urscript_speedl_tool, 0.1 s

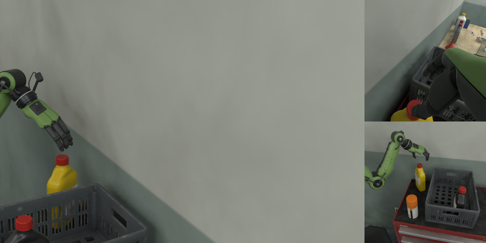R -322 641 1458, 34 91 23, 68 -7 -73, 65, tips 15 10 125, 21 88 126, 4 90 125, -12 92 122. Camera 933, 3 36 93, 100 -7 0

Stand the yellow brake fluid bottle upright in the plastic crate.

speedl(in_tool([-0.062, -0.025, 0.026, -0.04, 0.24, 0.46]), a=5)
rq_move(55)
set_thumb([0.000, 0.000, 0.000])
set_index([0.000, 0.000, 0.000])
set_middle([0.000, 0.000, 0.000])
set_ring([0.000, 0.000, 0.000])
